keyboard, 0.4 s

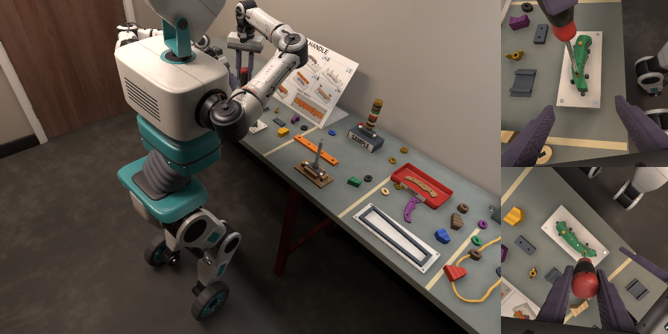R 7 686 1231, 0 100 0, -97 0 25, 33. L -57 818 1271, 44 82 -36, -63 0 -78, 90. Base. Camera 889, 3 70 72, 100 -5 0

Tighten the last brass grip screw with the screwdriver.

R> d1 s1 e47 x33
